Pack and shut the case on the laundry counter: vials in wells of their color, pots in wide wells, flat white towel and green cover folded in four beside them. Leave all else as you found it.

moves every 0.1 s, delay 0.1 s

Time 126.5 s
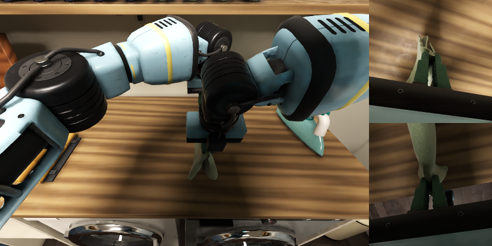C542 R516581316500597524600500501008e592514295 L516581359500599515600500502008e456532303 E500542

B500525499
B500527499
B501528500
B501530500
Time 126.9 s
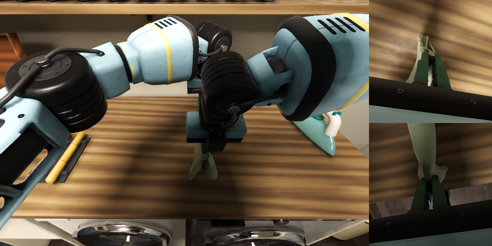C542 R516581316500597524600500501008e590514296 L516581359500599515600500502008e455532303 E500542

B501531500
B501532500
B501533500
B501535500
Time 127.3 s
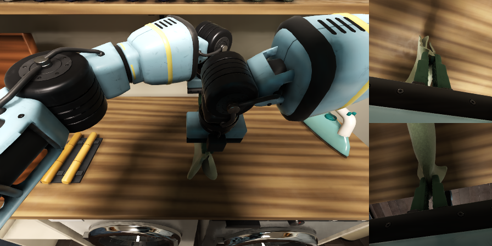C542 R516581316500597524600500501008e590514295 L516581359500599514600500502008e454532303 E500542

B501536500
B501537500
B501537499
B501538499
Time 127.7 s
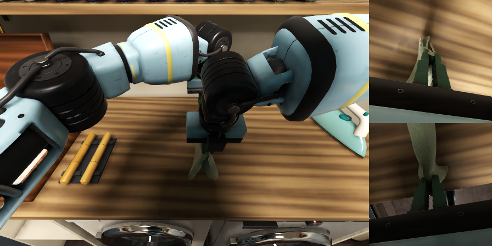C542 R516581316500597524600500501008e590514295 L516581359500599514600500502008e454532303 E500542

B501539500
B501539500
B501540500
B501540500
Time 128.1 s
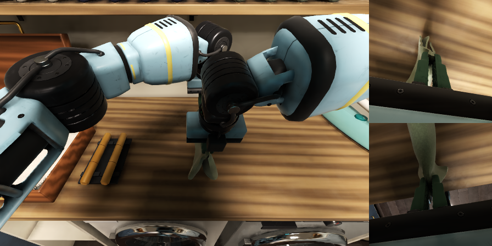C542 R516581316500597524600500501008e590514295 L516581359500599514600500502008e454532303 E500542

B501541500
B501541500
B501541499
B501541499
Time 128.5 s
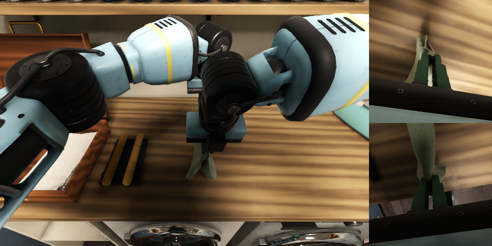C542 R516581316500597524600500501008e592514295 L516581359500599514600500502008e456532303 E500542

B501541500
B501541500
B501540500
B501540500
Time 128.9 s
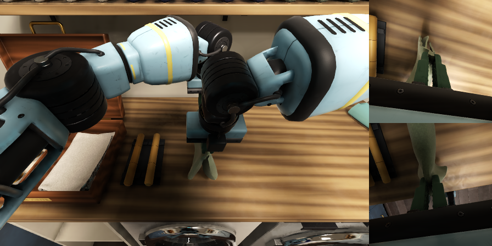C542 R516581316500597524600500501008e592514295 L516581359500599514600500502008e457532303 E500542

B501540500
B501539499
B501538499
B501538500
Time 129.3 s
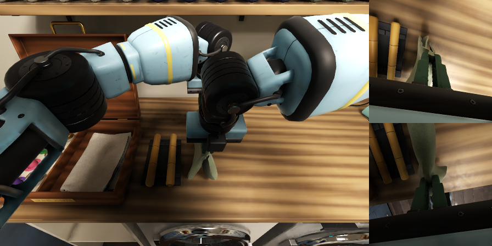C542 R516581316500597524600500501008e590514295 L516581359500599514600500502008e455532303 E500542

B501537500
B501536500
B501535500
B501534500
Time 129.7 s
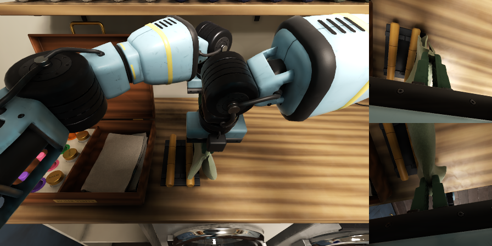C542 R516581316500597524600500501008e590514295 L516581359500599514600500502008e455532303 E500542

B500533500
B500532500
B501530500
B501529499
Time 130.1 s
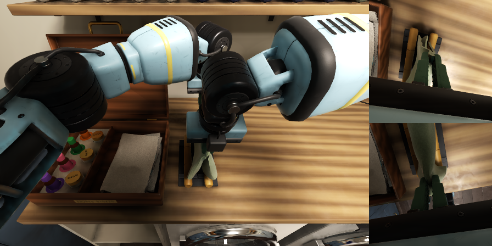C542 R516581316500597524600500501008e591514296 L516581359500599514600500502008e455532303 E500542

B501527499
B501526500
B501525500
B500523500
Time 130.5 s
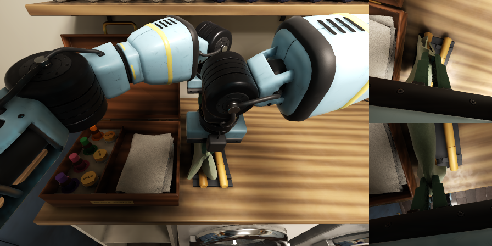C542 R516581316500597524600500501008e591514295 L516581359500599514600500502008e455532303 E500542

B500521500
B500520500
B501518500
B501516500
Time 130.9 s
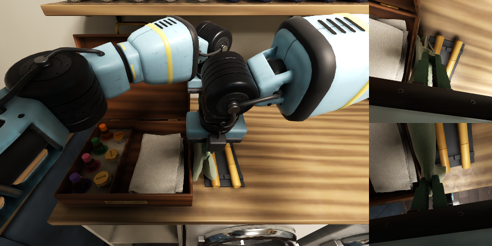C542 R516581316500597524600500501008e591514296 L516581359500599514600500502008e455532303 E500542

B500514500
B500513500
B500511500
B500509500
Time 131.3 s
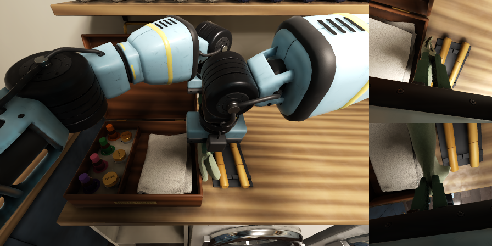C542 R516581316500597524600500501008e592514295 L516581359500599514600500502008e456532303 E500542

B500506500
B501504500
B501503500
hold
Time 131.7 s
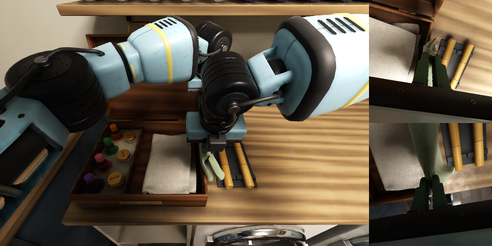C542 R516581316500597524600500501008e592514295 L516581359500599514600500502008e456532303 E500542

hold
hold
hold
hold
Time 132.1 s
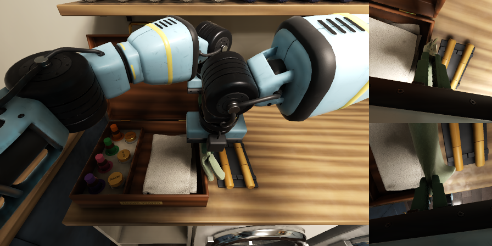C542 R516581316500597524600500501008e592514295 L516581359500599514600500502008e456532303 E500542

hold
R485512499 L484511499
R470523497 L469523499
R461529497 L460529500
